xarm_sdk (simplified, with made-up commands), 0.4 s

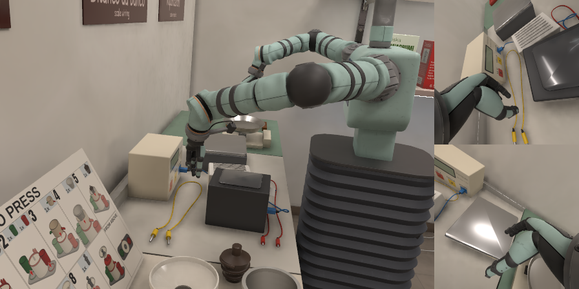R 437 -226 242, -31 21 -93, 95 1 -32, 76, tips 13 -6 104, 18 81 107, 3 84 105. L 468 345 154, -16 22 -96, -60 76 27, 12, tips 13 -22 105, 13 -56 106, 6 -37 63. Base. Camera 195 1316 574, 21 -93 -31, -97 -25 8
right.set_servo_cartesian([436.6, -225.9, 241.8, -160.9, -11.7, 86.6])
right.set_gripper_position(803)
right.move_thumb(12.5, -6.1, 104.4)
right.move_index(17.6, 80.8, 106.7)
right.move_middle(3.3, 84.4, 105.2)
left.set_servo_cartesian([468.1, 345.1, 153.5, 164.5, 0.6, -142.0])
left.set_gripper_position(125)
left.move_thumb(12.7, -22.3, 104.6)
left.move_index(13.0, -56.5, 105.7)
left.move_middle(5.5, -37.0, 62.6)
base.move(0.0, 0.0, 0.0)

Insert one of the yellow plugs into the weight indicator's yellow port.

right.set_servo_cartesian([436.6, -226.1, 241.7, -160.9, -11.7, 86.6])
right.set_gripper_position(802)
right.move_thumb(12.6, -5.6, 104.4)
right.move_index(17.3, 84.1, 105.1)
right.move_middle(3.3, 84.3, 105.1)
left.set_servo_cartesian([478.0, 365.7, 129.0, 167.2, 6.7, -125.6])
left.set_gripper_position(126)
left.move_thumb(13.3, -22.8, 104.6)
left.move_index(13.0, -56.6, 105.7)
left.move_middle(5.5, -36.9, 62.7)
base.move(-0.1, -0.1, 0.0)
